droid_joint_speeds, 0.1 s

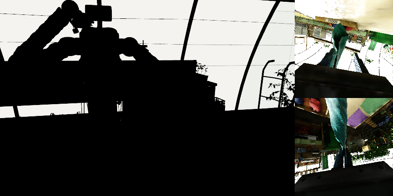R joints 69 32 -39 120 65 -88 26, 738 -35 1358, 54 54 -64, -70 71 1, 5. L joints 31 51 -75 140 -37 -62 82, 564 82 972, 93 -34 -14, 34 94 -1, 58. Torso joints 755. Base. Camera 1862 -8 1282, -95 22 -23, 22 98 1

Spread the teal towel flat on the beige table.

[0.00, 0.00, 0.00, -0.01, 0.00, 0.00, -0.01, 0.94, 0.07, -0.26, 0.06, -0.21, 0.04, -0.06, -0.08, 0.51, -0.001, 0.000, 0.000, 0.00]
